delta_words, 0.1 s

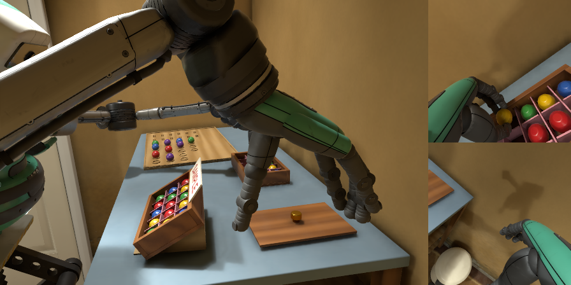R 77 161 285, 0 100 0, 97 0 23, 96, tips 15 -12 123, 21 106 124, 4 106 125, -13 107 122, -28 104 102. L 156 321 964, 23 97 4, -96 23 -14, 22, tips 15 -27 125, 24 -64 125, 6 -64 125, -10 -42 60, -22 -41 54. Base. Camera 377, -1 28 96, 100 5 0

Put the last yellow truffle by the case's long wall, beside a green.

R right 0i500500500r500500500 L up 1 close 3t500499500i500500501m500500501r500500500l500500500 B500500500
